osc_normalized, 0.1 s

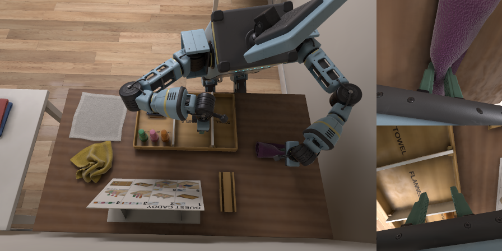R 370 -272 174, -1 0 -100, 98 -20 -1, 44. L 524 120 27, -30 6 -95, -93 19 31, 18. Base. Camera 764 -419 1157, -38 8 -92, 18 98 1

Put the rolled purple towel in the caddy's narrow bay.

[0.000, 0.000, 0.000, 0.000, 0.000, 0.000, 0.21, -0.005, 0.000, 0.057, -0.004, -0.037, 0.000, 0.79, 0.000, 0.000, 0.000]
